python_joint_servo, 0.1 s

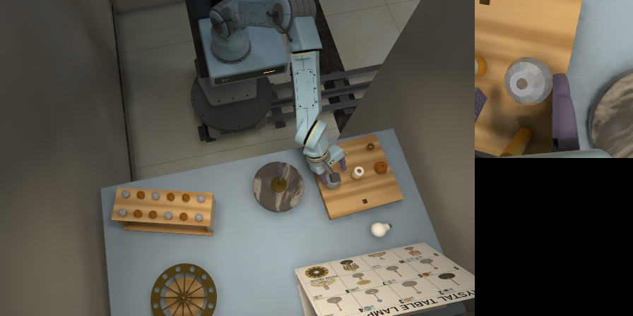R joints -30 43 -28 86 48 34 116, 724 171 855, 53 24 -81, 42 -91 0, 68. Torso joints 371. Base. Camera 996 -148 1947, -35 6 -94, 21 98 -2
arm.servo_j([-0.517, 0.746, -0.492, 1.497, 0.843, 0.601, 2.020])
arm.gripper.move(0.068)
torso.move(0.371)
base.move(0.000, 0.000, 0.000)

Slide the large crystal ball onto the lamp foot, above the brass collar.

arm.servo_j([-0.498, 0.773, -0.462, 1.498, 0.883, 0.564, 1.994])
